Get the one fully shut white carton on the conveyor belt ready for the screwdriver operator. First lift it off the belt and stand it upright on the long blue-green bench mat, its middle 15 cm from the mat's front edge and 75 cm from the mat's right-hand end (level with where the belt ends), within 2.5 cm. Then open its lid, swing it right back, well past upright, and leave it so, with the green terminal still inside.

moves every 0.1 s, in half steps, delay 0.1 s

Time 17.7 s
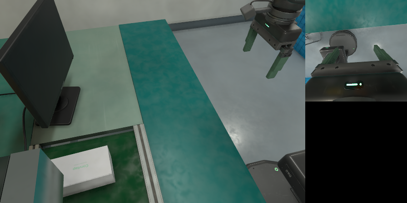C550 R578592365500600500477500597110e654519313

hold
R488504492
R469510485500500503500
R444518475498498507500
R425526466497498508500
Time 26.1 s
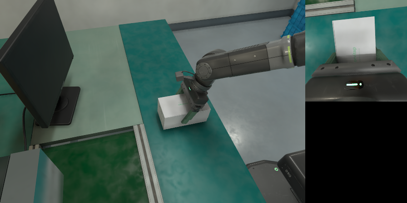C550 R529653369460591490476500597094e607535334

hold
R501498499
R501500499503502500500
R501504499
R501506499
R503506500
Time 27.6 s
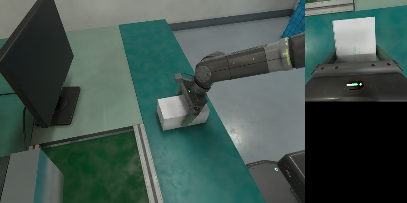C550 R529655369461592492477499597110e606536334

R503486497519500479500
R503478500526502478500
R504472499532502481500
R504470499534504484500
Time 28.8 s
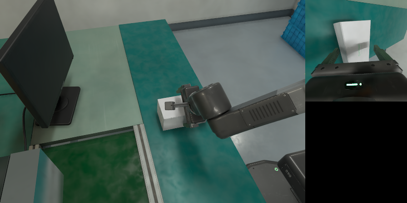C550 R532645366484578560482438576110e604534316

R507500490537502507500
R506502489538502508500
R506502489538500508500
R508502488538500508500
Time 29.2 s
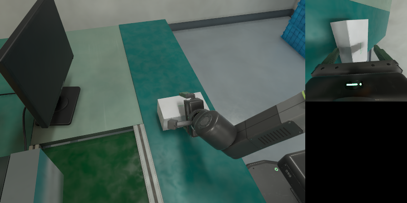C550 R532645364481561577486420559110e599537314

R507500490534502510500
R506500492529500508500
R504500496520500504500
R504500499510500502500
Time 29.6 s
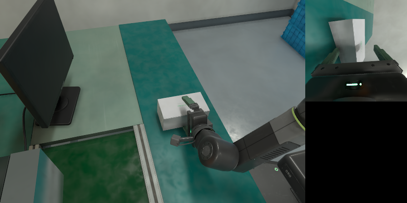C550 R533646362478540589491408539110e591543310

hold
hold
R501498499
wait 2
R498496507
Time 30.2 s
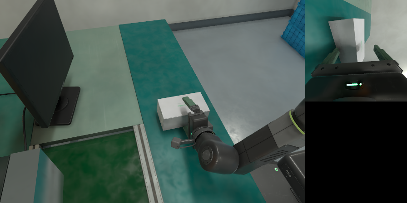C550 R534646362478538590491407537110e590544310

R497494514
R500490511
R501486504
R503488500
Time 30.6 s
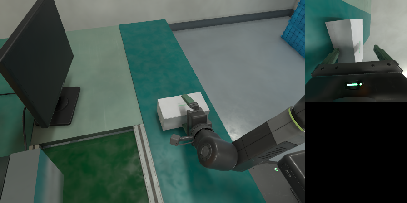C550 R533644364478538590491407537110e591543311

R501492499
R503494494
R505494490
R506494483
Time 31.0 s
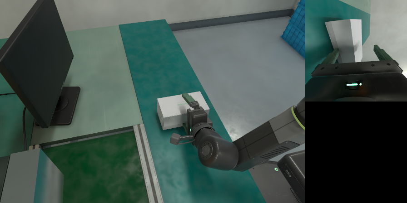C550 R533643363478538590491407537110e591543311

R506492478
R508486473
R509480472
R509472472
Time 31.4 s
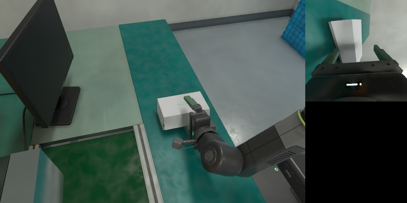C550 R534641359478538590491407537110e593542308

R508466476
R505456485
R503448494
R500438506
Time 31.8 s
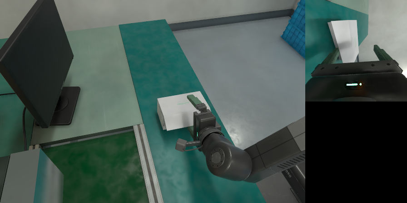C550 R535633354479538590491407537110e599538305

R497430517497500500500
R493424534493500498500
R490422551486500497500
R486428567480500496500
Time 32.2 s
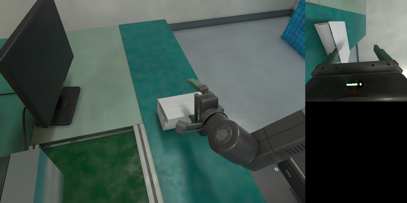C550 R534618359479542588490409540110e609531307

R483438576476500495500
R482452583472500493500
R480464587469500493500
R480478593468500492500
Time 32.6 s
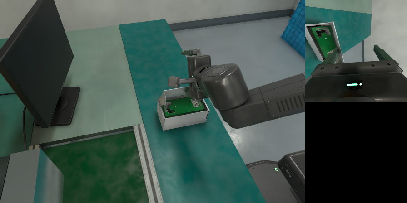C550 R530606378482561577486421560110e618527316

R478490594468500492500
R478506594468500492500
R480520593469500493500
R480534590469498493500
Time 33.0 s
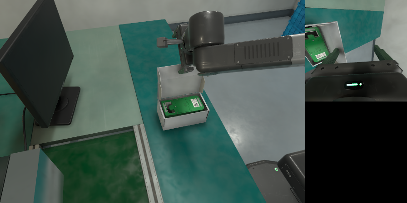C550 R525606396486577562482437575110e614530323

R480546584472498493500
R482556574479500495500
R486562565483500497500
R491560546489500497500
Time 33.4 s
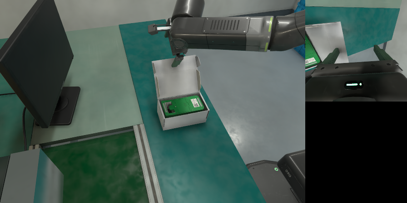C550 R521617414489588546479453586110e602539336

R495554532493500498500
R496542520
R500528511
R501514504
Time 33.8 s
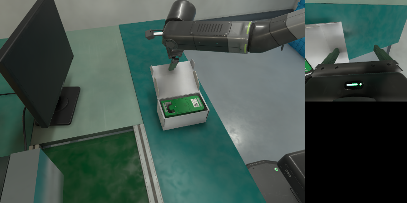C550 R519628421490591541479457588110e595546343

hold
hold
hold
R504478493496500498500
R505456485493500498500
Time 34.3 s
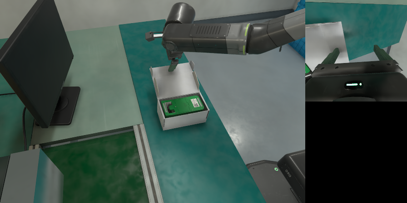C550 R519629421490591541479458588110e595547344

R508430476487500498500
R510416469486500497500
R510408469483500497500
R510412469483500497500
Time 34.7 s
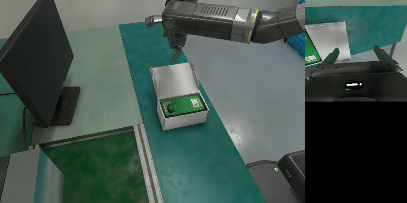C550 R521612415492595531478468592110e598543342

R508432476489500497500
R506452483492500497500
R505474490
R503490497
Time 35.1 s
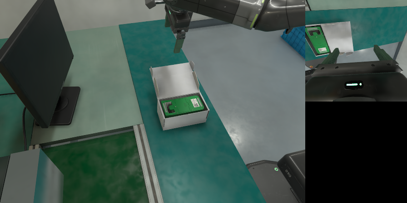C550 R522601412494597525477474594110e599542341

hold
hold
hold
hold
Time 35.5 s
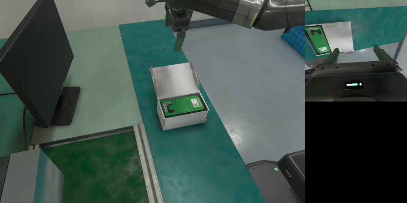C550 R522601412494597525477475594110e599542341

hold
hold
hold
hold
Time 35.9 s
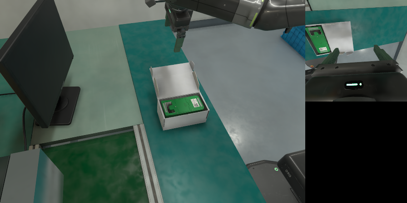C550 R522601412494597525477475594110e599542341

done
